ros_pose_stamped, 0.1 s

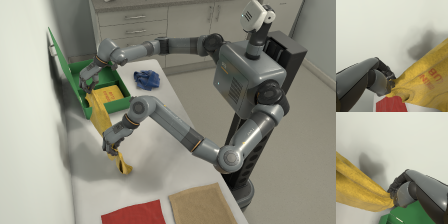R 707 -274 307, 5 1 -100, 100 6 5, 0, tips 15 51 118, 24 58 124, 6 61 125, -13 52 121. L 687 94 305, 4 1 -100, -100 -5 -4, 0, tips 15 -46 120, 24 -58 125, 6 -58 124, -13 -51 121. Base. Camera 768 720 1106, -31 -64 -70, -92 38 5
right_pose: {position: {x: 0.7073, y: -0.2740, z: 0.3073}, orientation: {x: 0.686, y: 0.727, z: 0.018, w: 0.015}}
right_gripper: {position: 0.0000}
right_thumb: {thumb_x: 0.0146, thumb_y: 0.0506, thumb_z: 0.1182}
right_index: {index_x: 0.0245, index_y: 0.0577, index_z: 0.1242}
right_middle: {middle_x: 0.0056, middle_y: 0.0606, middle_z: 0.1254}
right_ring: {ring_x: -0.0130, ring_y: 0.0523, ring_z: 0.1214}
left_pose: {position: {x: 0.6869, y: 0.0936, z: 0.3049}, orientation: {x: -0.723, y: 0.690, z: -0.013, w: 0.018}}
left_gripper: {position: 0.0000}
left_thumb: {thumb_x: 0.0148, thumb_y: -0.0464, thumb_z: 0.1201}
left_index: {index_x: 0.0245, index_y: -0.0577, index_z: 0.1246}
left_middle: {middle_x: 0.0056, middle_y: -0.0584, middle_z: 0.1242}
left_ring: {ring_x: -0.0130, ring_y: -0.0514, ring_z: 0.1212}
base: {forward: 0.0000, left: 0.0000, turn_left: 0.000}

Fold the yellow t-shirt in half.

right_pose: {position: {x: 0.7226, y: -0.2724, z: 0.3301}, orientation: {x: 0.686, y: 0.726, z: 0.037, w: 0.033}}
right_thumb: {thumb_x: 0.0253, thumb_y: 0.0855, thumb_z: 0.0914}
right_index: {index_x: 0.0216, index_y: 0.0276, index_z: 0.1072}
right_middle: {middle_x: 0.0056, middle_y: 0.0408, middle_z: 0.1155}
right_ring: {ring_x: -0.0133, ring_y: 0.0530, ring_z: 0.1214}
left_pose: {position: {x: 0.7030, y: 0.0950, z: 0.3277}, orientation: {x: -0.723, y: 0.690, z: -0.030, w: 0.031}}
left_thumb: {thumb_x: 0.0249, thumb_y: -0.0870, thumb_z: 0.0897}
left_index: {index_x: 0.0215, index_y: -0.0275, index_z: 0.1078}
left_middle: {middle_x: 0.0056, middle_y: -0.0419, middle_z: 0.1158}
left_ring: {ring_x: -0.0130, ring_y: -0.0513, ring_z: 0.1212}
